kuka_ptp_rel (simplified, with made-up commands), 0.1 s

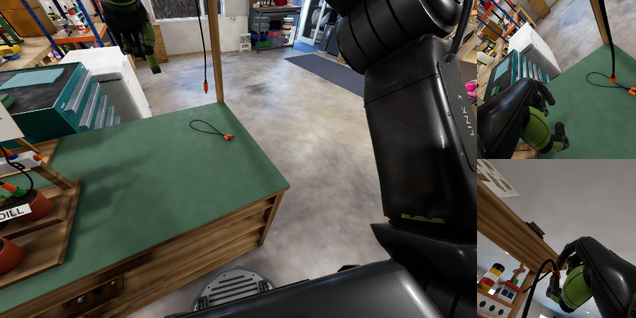R joints 123 8 -75 53 -3 -43 78, 656 -47 734, 100 0 0, 0 0 100, 3, tips 19 33 107, 20 56 108, 6 45 62, -10 43 56, -22 42 51. L joints 135 19 -108 79 97 -85 70, 545 91 351, 0 0 -100, -96 -27 0, 20, tips 17 -22 107, 17 -71 108, 6 -44 71, -10 -41 63, -22 -39 57. Torso joints 376. Base. Camera 101 -16 493, 65 -14 -74, -21 -98 0

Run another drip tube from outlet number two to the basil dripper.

R: GRIP(0.0)
L: GRIP(20.5)
L: SET_ring({ring_x 0.1, ring_y -0.2, ring_z 1.1})
L: SET_little({little_x 0.8, little_y -0.5, little_z 0.9})
